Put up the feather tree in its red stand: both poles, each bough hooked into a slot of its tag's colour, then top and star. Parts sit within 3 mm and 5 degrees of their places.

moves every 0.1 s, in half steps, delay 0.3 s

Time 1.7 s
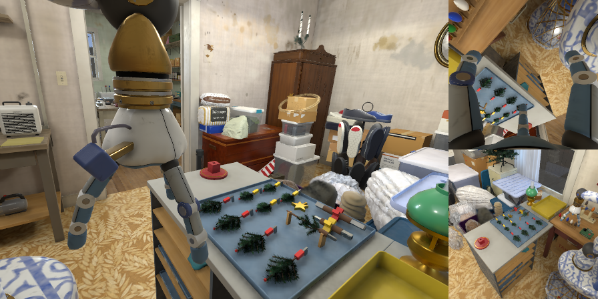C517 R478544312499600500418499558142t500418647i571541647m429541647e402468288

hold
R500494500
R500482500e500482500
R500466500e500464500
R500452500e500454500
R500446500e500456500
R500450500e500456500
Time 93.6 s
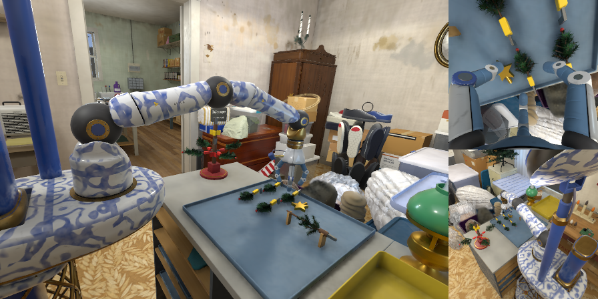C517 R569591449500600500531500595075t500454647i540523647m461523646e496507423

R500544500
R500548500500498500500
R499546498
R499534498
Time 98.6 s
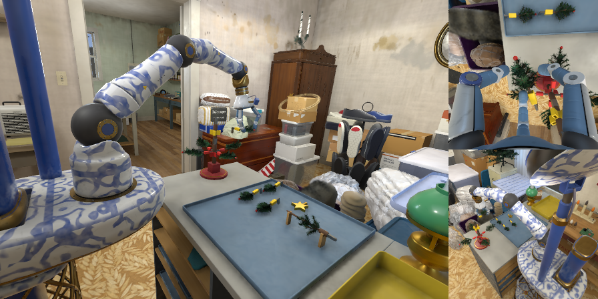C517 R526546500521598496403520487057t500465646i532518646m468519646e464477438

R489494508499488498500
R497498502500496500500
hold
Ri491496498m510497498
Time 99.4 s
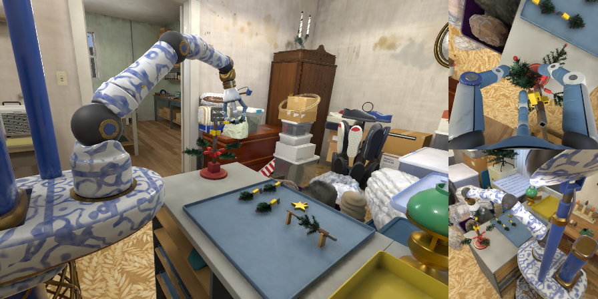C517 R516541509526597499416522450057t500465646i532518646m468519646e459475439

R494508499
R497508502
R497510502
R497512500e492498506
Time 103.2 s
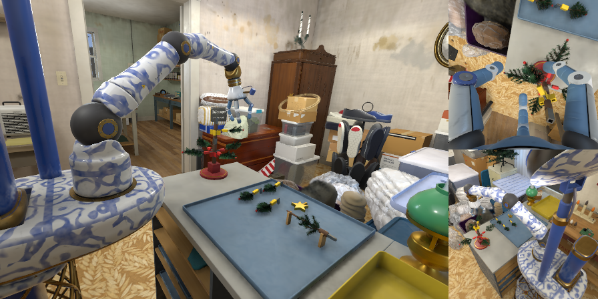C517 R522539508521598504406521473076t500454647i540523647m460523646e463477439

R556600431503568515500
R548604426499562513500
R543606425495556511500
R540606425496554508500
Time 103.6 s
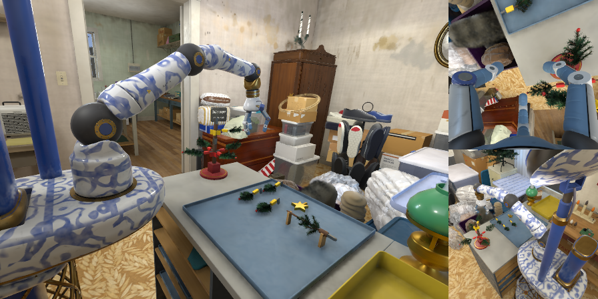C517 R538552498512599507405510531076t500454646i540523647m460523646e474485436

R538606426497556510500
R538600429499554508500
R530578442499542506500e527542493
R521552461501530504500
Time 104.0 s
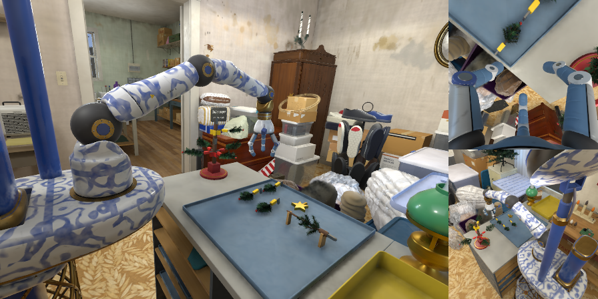C517 R548575483505600501427503568076t500454646i540523647m460523646e482493434

R509526481501516502500
hold
hold
hold
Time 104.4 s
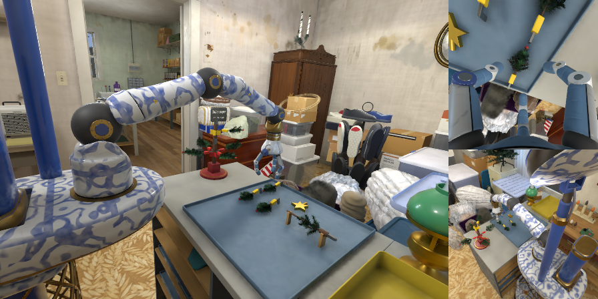C517 R554591471500600500452500588076t500454646i540523647m460523646e488502432

hold
R500508500
R500518497500498500500
R499532496500494500500
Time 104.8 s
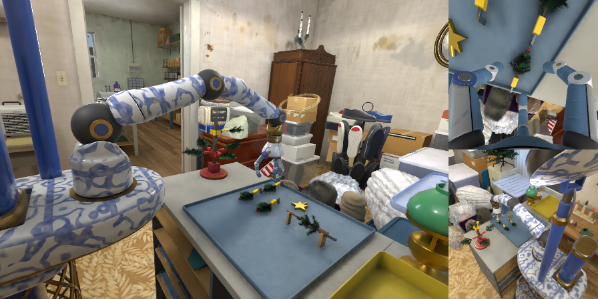C517 R554593470500600500454500589076t500454646i540523647m460523646e489502431

R499542496500492500500
R500548497
R502546499
R500534500
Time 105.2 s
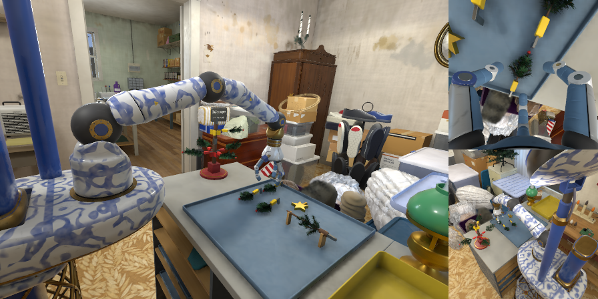C517 R554597469500600500452500588076t500454646i540523647m460523646e489504431

R500524500
R500512500
hold
hold
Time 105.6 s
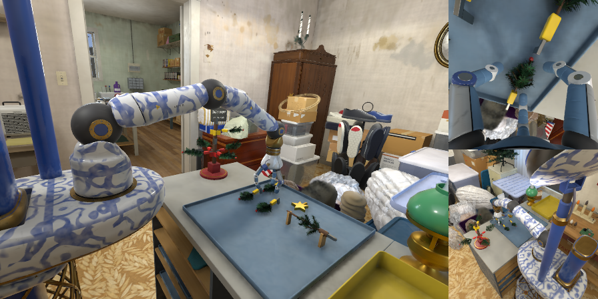C517 R554605469500600500450500587076t500454646i540523647m460523646e491509432

Rt500505500i496498500m504498500
hold
Rt500505500i496498500m504498500
Rt500505500i496498500m504498500
Rt500505500i496498500m504498500
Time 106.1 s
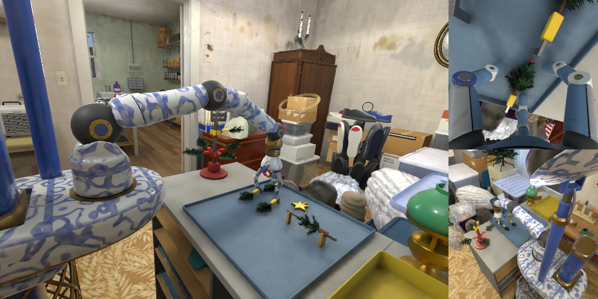C517 R554607469500600500450500587074t500455646i540522647m460523646e491510432

Rt500505500i496498500m504498500
Rt500505500i495497500m504498500
Rt500501500m501499500
Rt500499500i495497500m499500500
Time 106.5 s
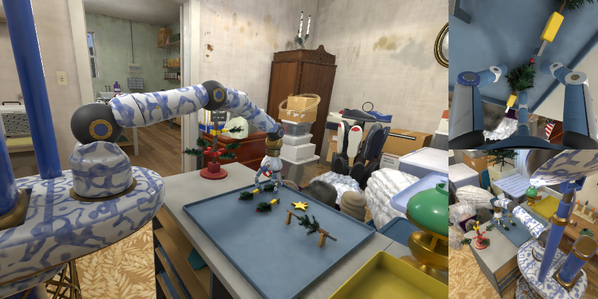C517 R554607469500600500450500587063t500462647i535520647m465520646e491510432

Rt500503499i497498499m503497499
Rt500508498i493496498m508495498
Rt500509498m510494498
Ri493496498
hold
R499490498
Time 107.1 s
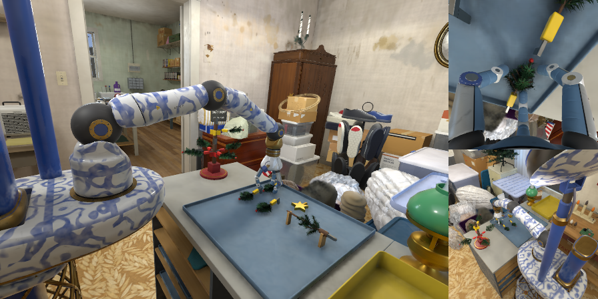C517 R554607469500600500450500587057t500464646i530517647m467519646e491510432

R499476498
R500452500
R501426502
R500422500
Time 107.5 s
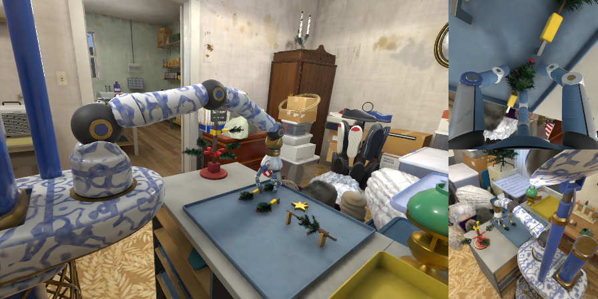C517 R554606469500600500451500587056t500465646i530517647m468519646e491510432

R499440498
R500464500
R500484500
hold
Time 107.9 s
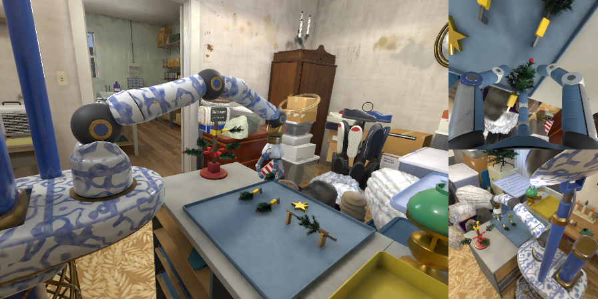C517 R554592469500600500450500587056t500465646i530517647m468519646e489502431

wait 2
R486486505500504503500
R470468509500508503500m508493498
R446442517499514506500
R426424523499522508500
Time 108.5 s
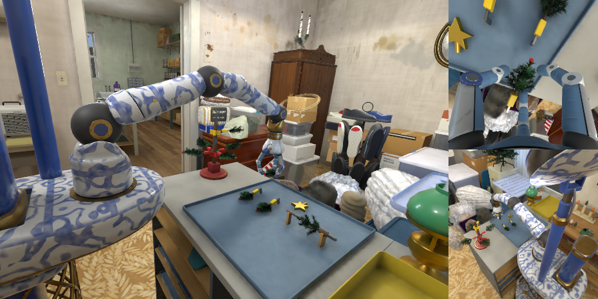C517 R554589469500600500450500587056t500465646i530517647m468519646e488500430

R413418530500528510500
R407418532500532510500
R402422531499536508500e432432504
R397426531499536508500e428436502
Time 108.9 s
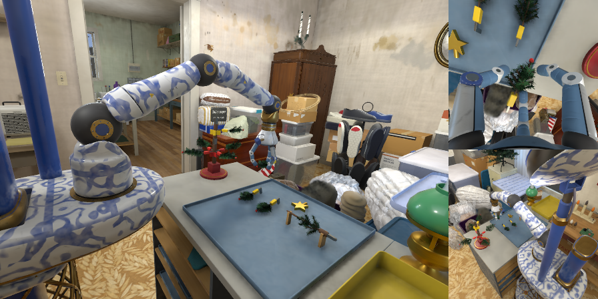C517 R544578472496600500460499591056t500465646i530517647m468519646e482489431

R393434532500536507500
R393438532500536507500
R390444534499534508500
R388448536497532510500
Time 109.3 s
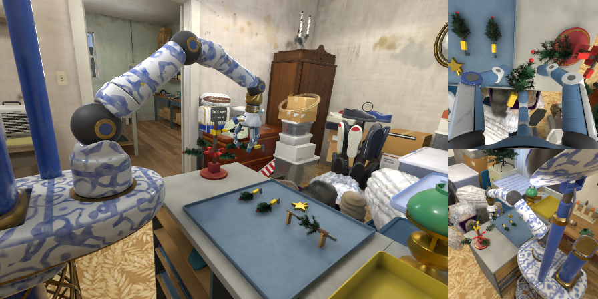C517 R524562479491600501483498599056t500465646i530517647m468519646e468475432

R387454538497530510500
R387458541498526511500
R387464548498522511500
R390470556495520511500
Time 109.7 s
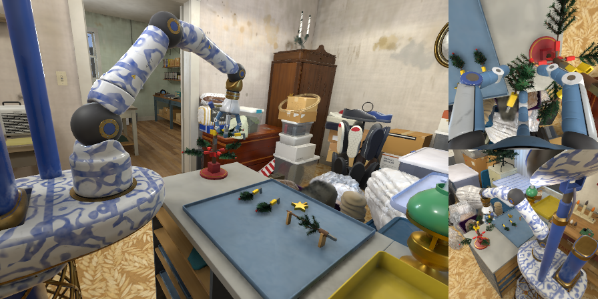C517 R501551486487599503508498600056t500465646i530517647m468519646e454464430

R401478571494514512500
R418488581494510512500
R450498585497504510500
R478502579500500507500
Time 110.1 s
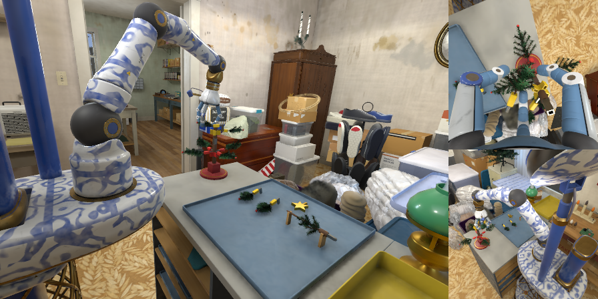C517 R477543496481598503525501597056t500465646i530517646m468519646e445460429

R499504560503498505500
R505504538
R504502517
hold
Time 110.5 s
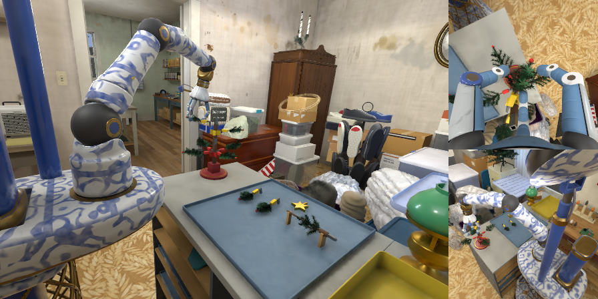C517 R465541513475597501529507596055t500465646i530517646m468519646e445469441

R500500500
hold
R502500499501500502500
R506502491500500503500
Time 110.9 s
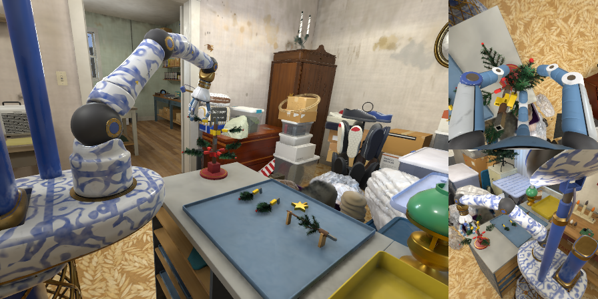C517 R466542518474597502528506596055t500465646i530517646m468519646e446473444

R511504485497498507500
R509506489
R507508495i494497498m508493497
R504508499
